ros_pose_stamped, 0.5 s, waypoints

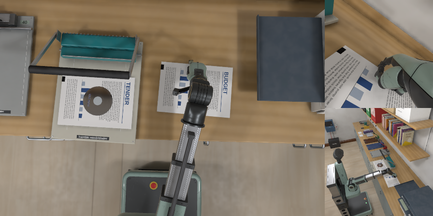R 739 -116 11, -3 0 -100, 100 -7 -3, 0, tips 32 78 95, 29 110 121, 5 40 64, -10 37 58. Camera 479 -10 1130, 11 1 -99, 3 -100 -1
pose: {position: {x: 0.7390, y: -0.1162, z: 0.0107}, orientation: {x: -0.733, y: -0.680, z: 0.011, w: 0.013}}
gripper: {position: 0.0000}
thumb: {thumb_x: 0.0324, thumb_y: 0.0783, thumb_z: 0.0945}
index: {index_x: 0.0286, index_y: 0.1101, index_z: 0.1214}
middle: {middle_x: 0.0053, middle_y: 0.0401, middle_z: 0.0640}
ring: {ring_x: -0.0102, ring_y: 0.0374, ring_z: 0.0584}

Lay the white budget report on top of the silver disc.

pose: {position: {x: 0.6479, y: -0.1287, z: 0.0112}, orientation: {x: -0.733, y: -0.680, z: 0.006, w: 0.009}}
gripper: {position: 0.0005}
thumb: {thumb_x: 0.0323, thumb_y: 0.0782, thumb_z: 0.0945}
index: {index_x: 0.0285, index_y: 0.1086, index_z: 0.1219}
middle: {middle_x: 0.0054, middle_y: 0.0401, middle_z: 0.0646}
ring: {ring_x: -0.0103, ring_y: 0.0373, ring_z: 0.0582}
